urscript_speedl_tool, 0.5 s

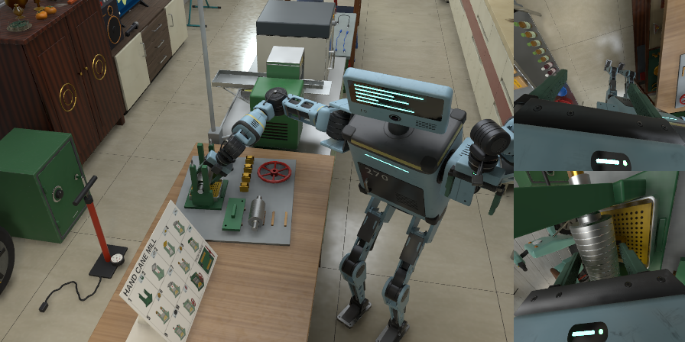R -260 1275 1596, -64 76 8, 76 64 -8, 69. L 551 896 989, 0 100 0, -76 0 65, 110. Base. Camera 1390, -2 62 79, 100 3 0

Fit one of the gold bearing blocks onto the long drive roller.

speedl(in_tool([0.003, 0.007, -0.068, 0.00, 0.00, -0.02]), a=5) # right
rq_move(87) # right
speedl(in_tool([0.000, 0.000, 0.000, 0.00, 0.00, 0.00]), a=5) # left
rq_move(0) # left
set_base([0.000, 0.000, 0.000])
